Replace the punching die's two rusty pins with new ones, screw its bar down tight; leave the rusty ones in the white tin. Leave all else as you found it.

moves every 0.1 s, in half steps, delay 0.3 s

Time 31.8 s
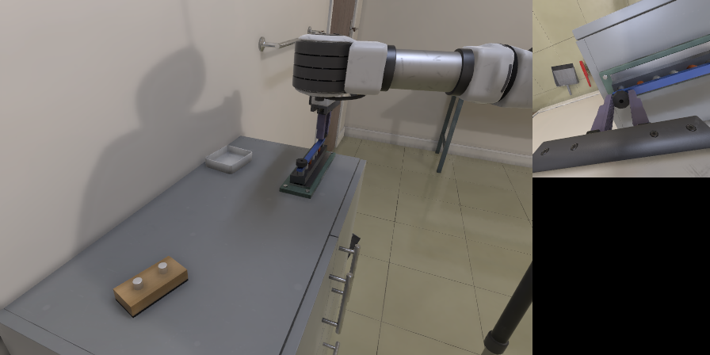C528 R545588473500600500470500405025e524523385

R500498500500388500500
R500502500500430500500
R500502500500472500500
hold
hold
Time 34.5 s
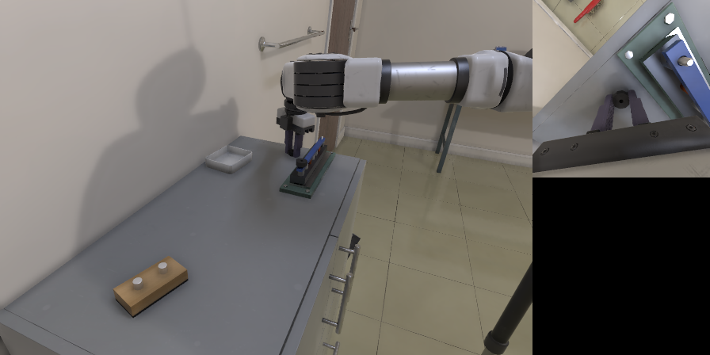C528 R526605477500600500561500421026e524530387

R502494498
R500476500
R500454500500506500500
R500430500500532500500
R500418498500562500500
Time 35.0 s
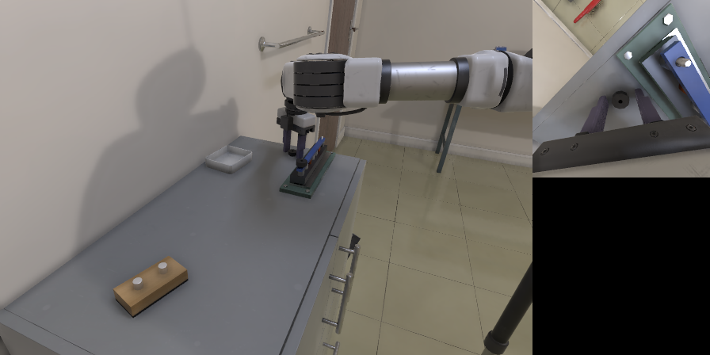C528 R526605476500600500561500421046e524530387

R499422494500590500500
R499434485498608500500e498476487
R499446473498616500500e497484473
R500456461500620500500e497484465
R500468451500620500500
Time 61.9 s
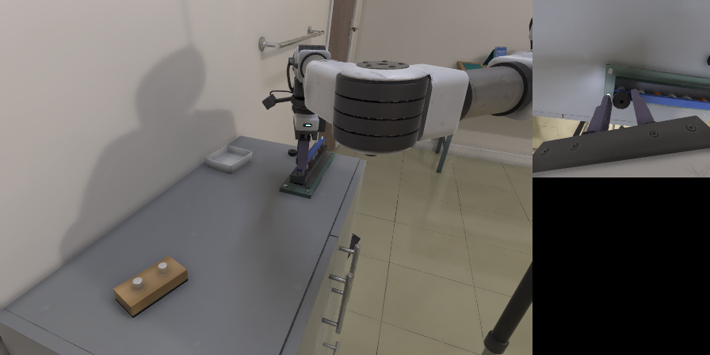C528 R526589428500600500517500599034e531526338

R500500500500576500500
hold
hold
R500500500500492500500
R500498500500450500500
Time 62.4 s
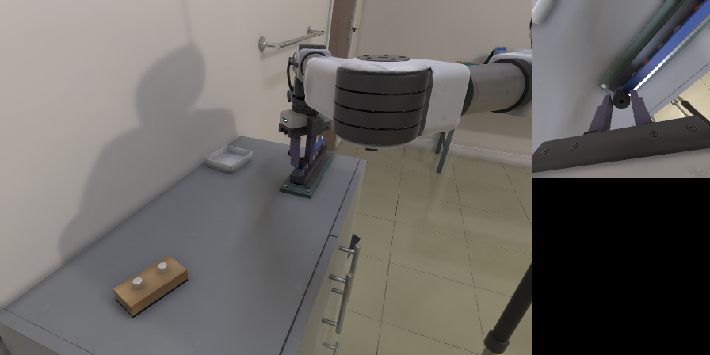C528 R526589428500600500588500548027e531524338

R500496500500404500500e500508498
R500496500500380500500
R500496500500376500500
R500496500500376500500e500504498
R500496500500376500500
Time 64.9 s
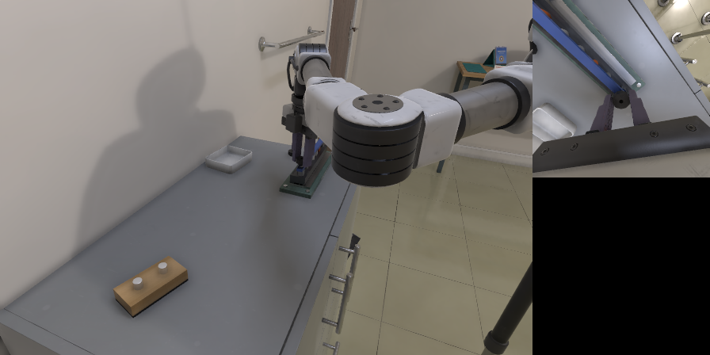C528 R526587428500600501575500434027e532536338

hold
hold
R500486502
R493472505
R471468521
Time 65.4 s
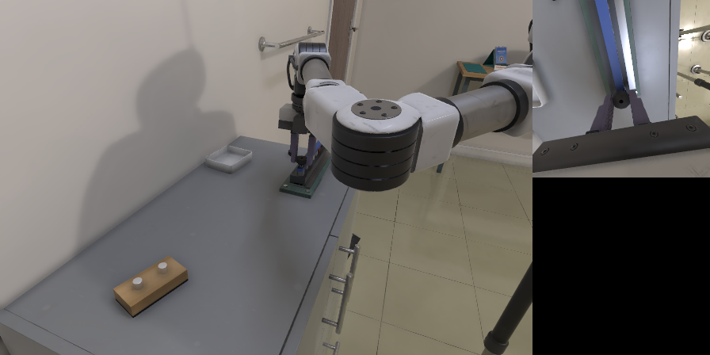C528 R525588428501600500593500463027e532537338

R450476537
R437494550e481496555
R434518552
R452554537
R474584519
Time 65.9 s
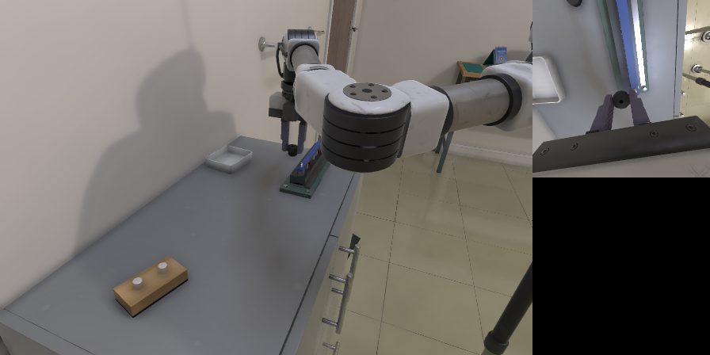C528 R517582435501600500593499462027e528533346

R490590508
R498580502
R500556500
R500536498
R500516500
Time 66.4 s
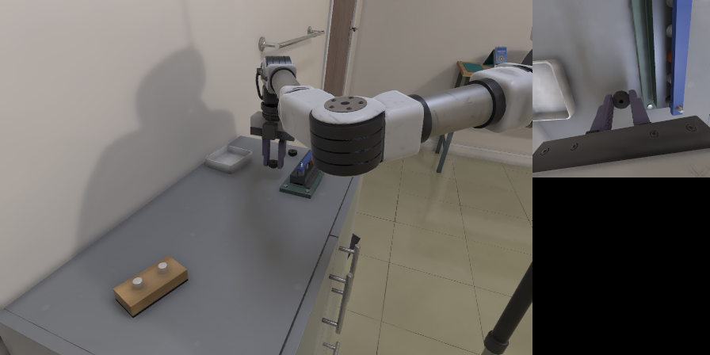C528 R510600440501600500593499462027e528541352

R500506500
hold
hold
R500502500500500500520
hold
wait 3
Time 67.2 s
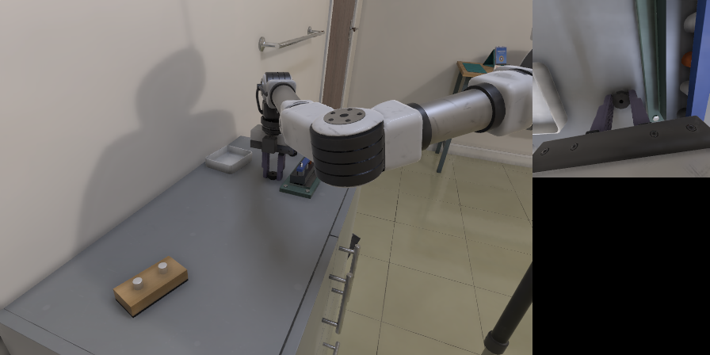C528 R510605440501600500593499462027e528543352

hold
R500486500
R500464500
R500442500500520500484
R500432500500554500500
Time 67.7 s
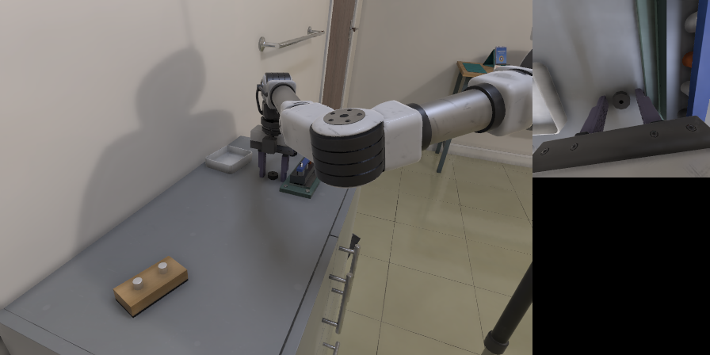C528 R510605440501600500593499462047e528544352

R502432500500586500500
R505440503500608500500
R513450505500618500500e496468501
R523458509500622500500e496478507
R530464512500624500500
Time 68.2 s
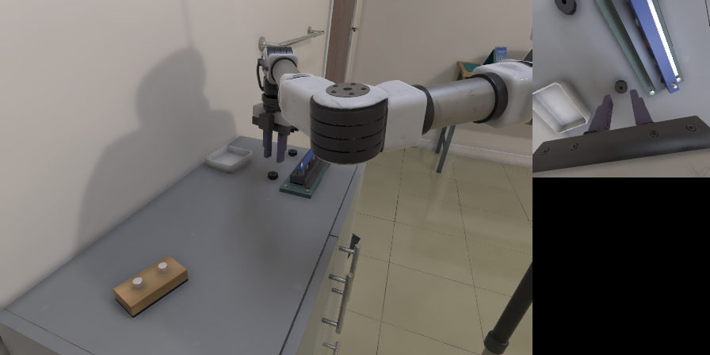C528 R510590440500600500568500426031e527535351

R536472515500624500500
R542482517500622500500
R545490517500622500500
R547496518500622500500
R547502518500624498500e496502518
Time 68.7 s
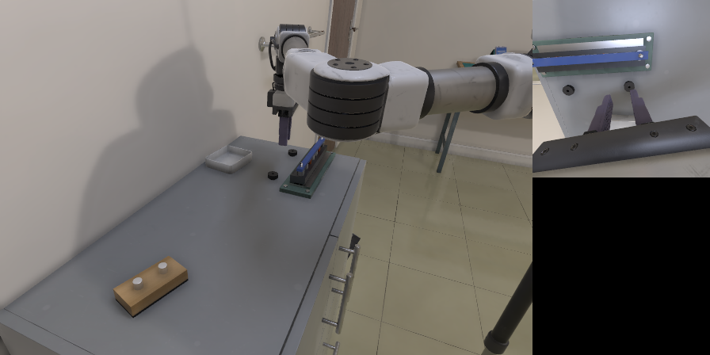C528 R518580444500600500455500411031e526527354

R547508518498624498500e496506520
R545514519500622500500e497510524
R542526517500606500500
R534544513500580500500
R525552509500550500500
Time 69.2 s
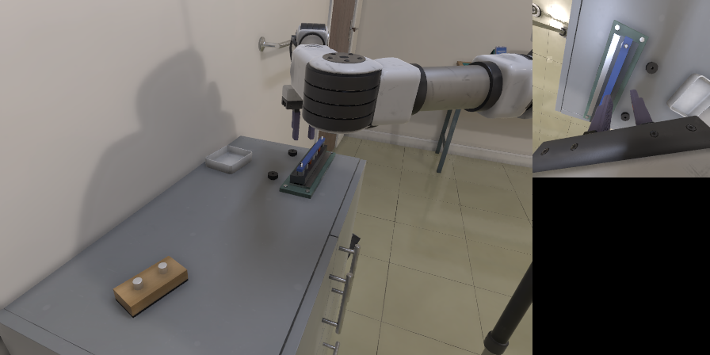C528 R529580448500600500400500490031e525527357

R509546504500522500500
R502530500500504498469
hold
R500502500500500500500
R500500500
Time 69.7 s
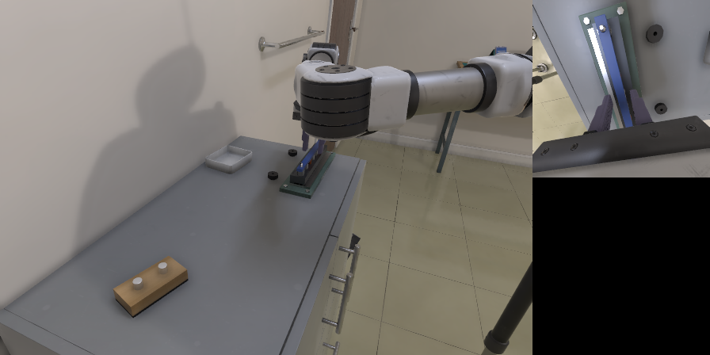C528 R536591451500600500409500541031e525531361

hold
hold
hold
hold
hold
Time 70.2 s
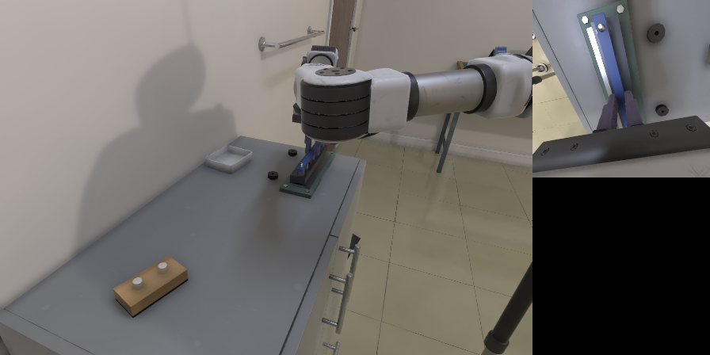C528 R536592451500600500409500541014e525532361

hold
R500488500
R500476500
R500466500
R505464497
R525464489
R549470479
R568488469e503502486
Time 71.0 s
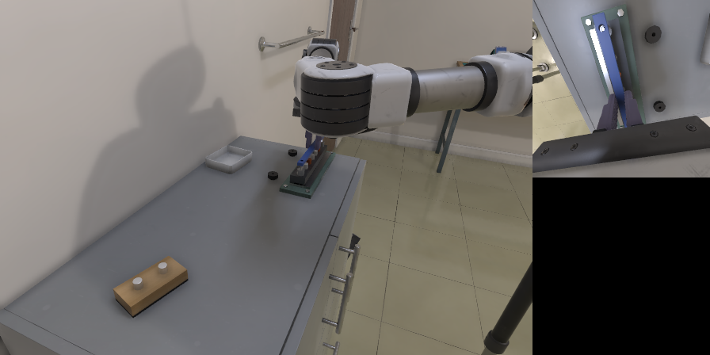C528 R536587451500600500409500541014e525530361

R572514466e504520482
R552550476e504532489
R529576488
R511586494
R502580498
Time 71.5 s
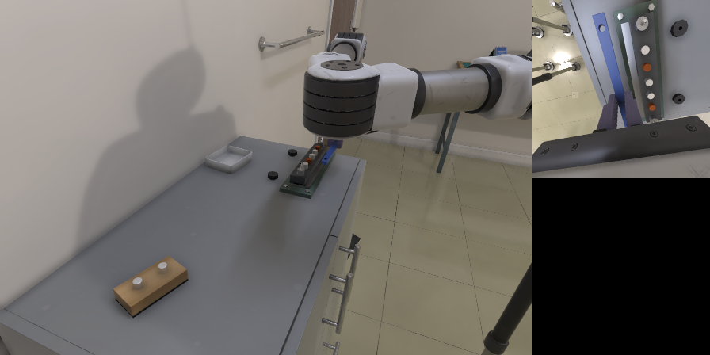C528 R550584444500600500409500541014e525529358

R500558500
R500536500
R500516500
hold
hold
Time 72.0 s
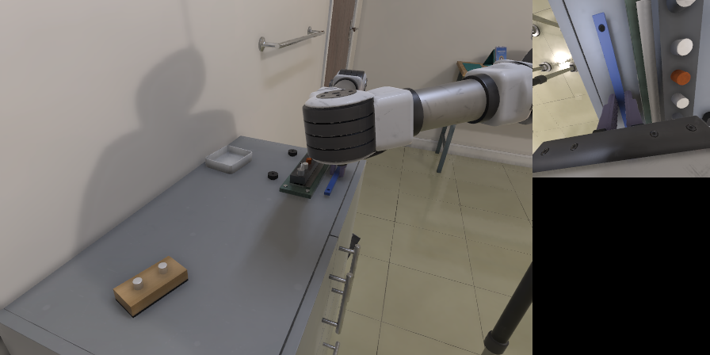C528 R552604443500600500409500541014e526538357

R500502500500500500517
hold
hold
hold
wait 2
R500488500
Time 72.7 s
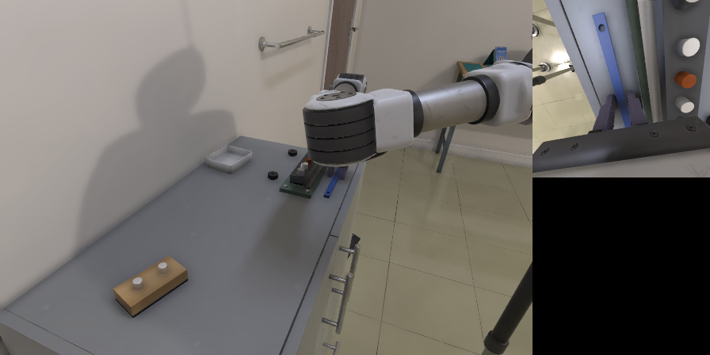C528 R552605443500600500409500541031e526539357

R500468500
R500440502e496476501
R497414504e494462507
R490412520e492460521
R479434545
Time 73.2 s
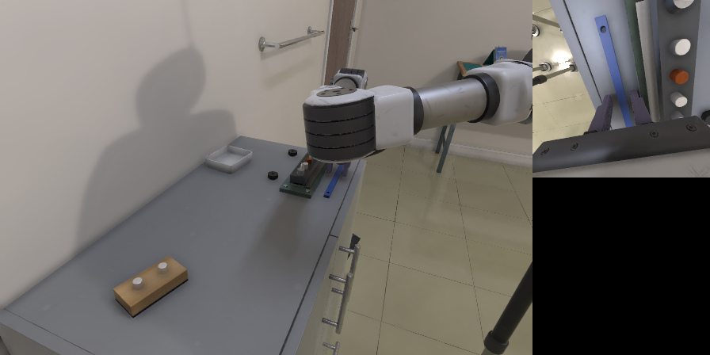C528 R552599444500600500409500541031e526536357

R467466571
R457492591
R461516582
R473540554
R487548526
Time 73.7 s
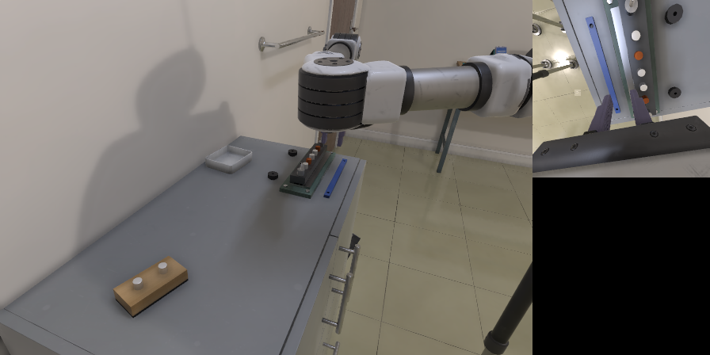C528 R547585454500600500409500541031e524529365

R494544509
R500530502
R500514500
hold
hold
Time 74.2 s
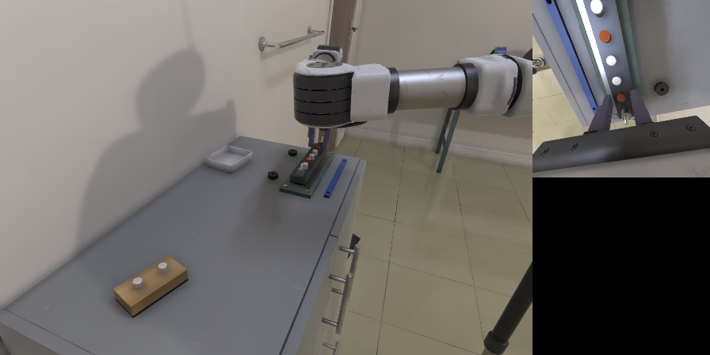C528 R542594464500600499409501541031e524532376

R500500500500500500470
hold
hold
hold
hold
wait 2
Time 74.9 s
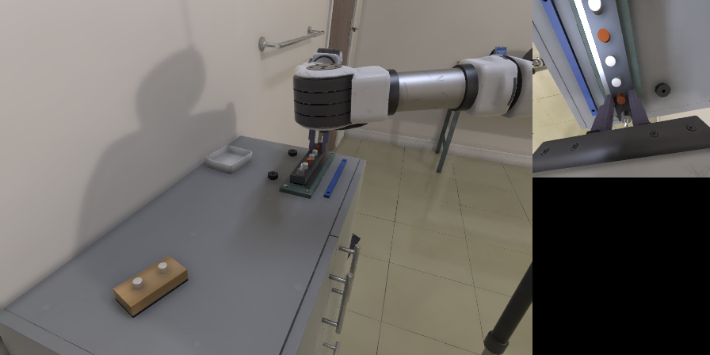C528 R542595464500600500409500541018e524533376

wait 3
R500486500
R500472500
R498460500
R494454501
R475442501e498478498
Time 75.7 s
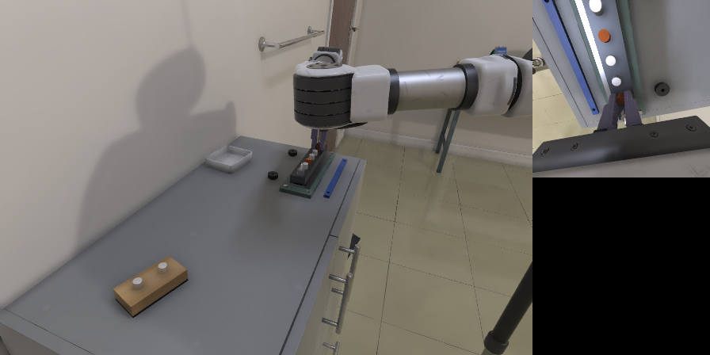C528 R542592464500600500409500541012e524532376

R449440500
R414458499
R384480499
R369496500
R365500501
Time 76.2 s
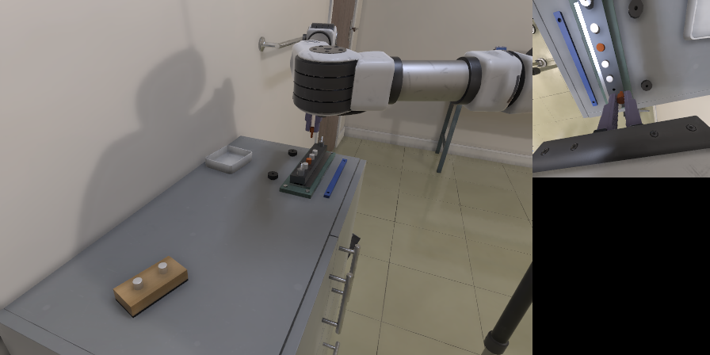C528 R531579464500600499409501541012e523526375

R363500501
R365502501
R382516500502500502500
R404534501
R441546500
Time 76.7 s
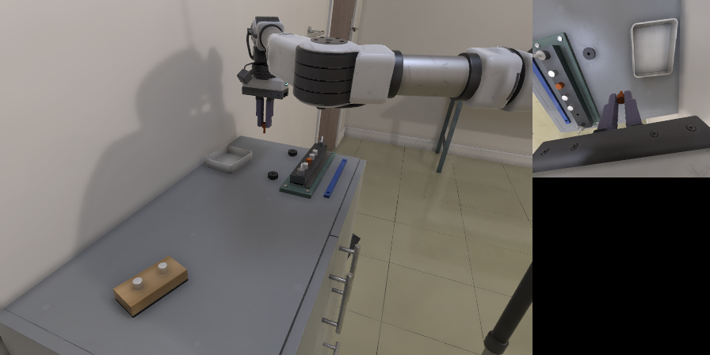C528 R500579464501600499409502541012e523524376

R471548502
R492534500
hold
hold
hold
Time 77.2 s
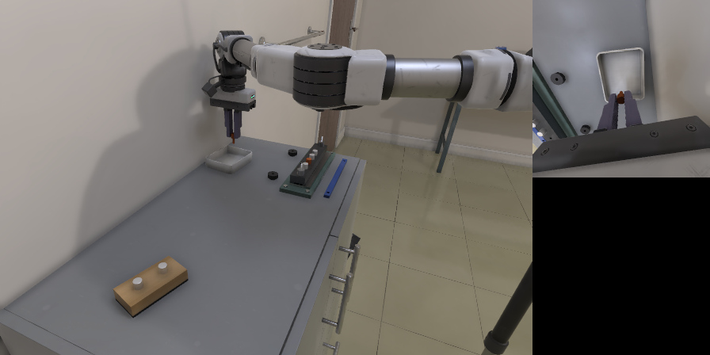C528 R483588463501600499409501541012e524527383

R502514502
R502530502
R504542503
R502544502
R502538502
R500528500
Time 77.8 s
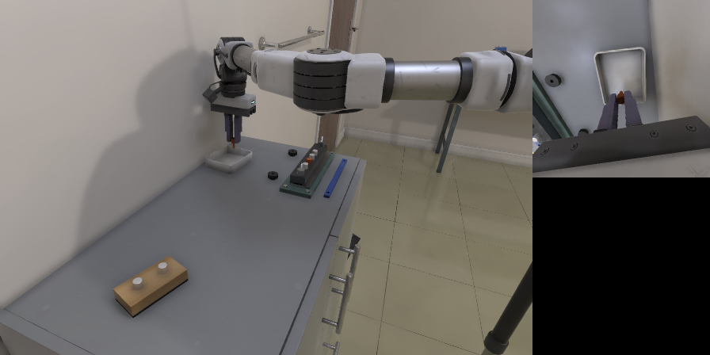C528 R483593463500600499409501541012e524530384

R500514500
hold
hold
hold
hold
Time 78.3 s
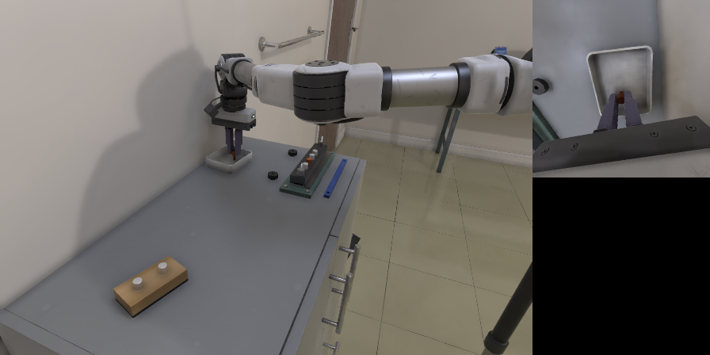C528 R483600464500600499409501541012e524533384

R500500500500500500518
hold
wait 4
R500488500
R500470500
R498450489
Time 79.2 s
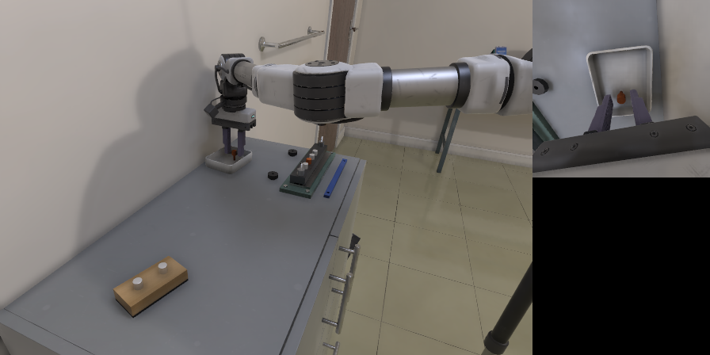C528 R483600464500600499409501541030e524533384

R496436471
R490440441
R482462407e496488418
R477484381e503502396
R475496372
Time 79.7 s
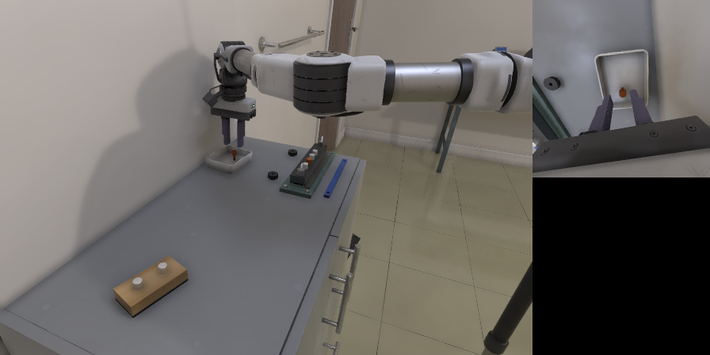C528 R483589460500600499409500541030e523527378

R477498371
R477500371
R475500370
R475500370
R475500370
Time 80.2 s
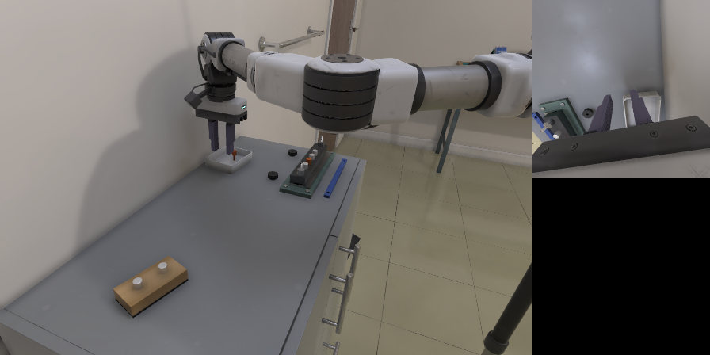C528 R477586429500600500409500541030e527527350

R477500373
R477500373
R475500370
R475500370e534504446
R475500370
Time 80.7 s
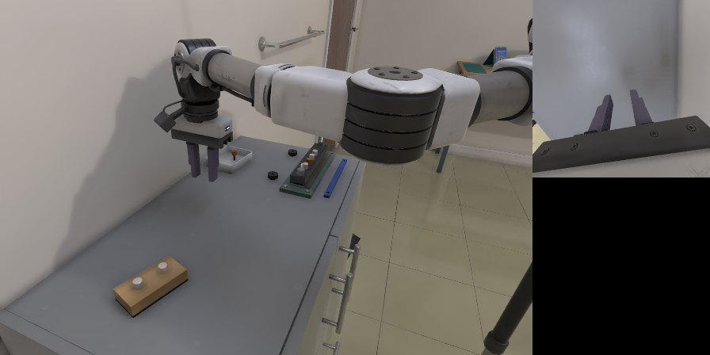C528 R471585395500600500409500541030e535527329

R477502375
R476502377
R482508398
R488518430
R493520464
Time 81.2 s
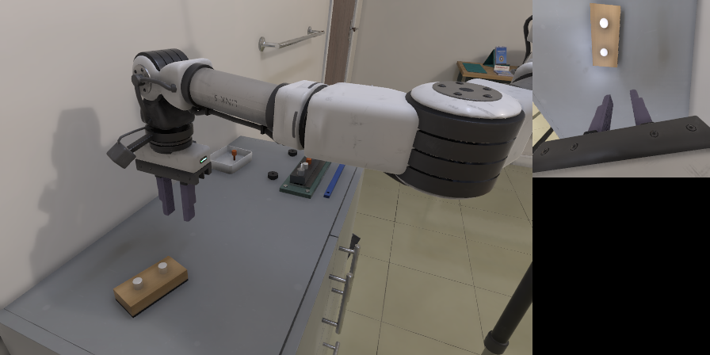C528 R465586362501600500409500541030e544527317

hold
R498502498
hold
hold
R499524506
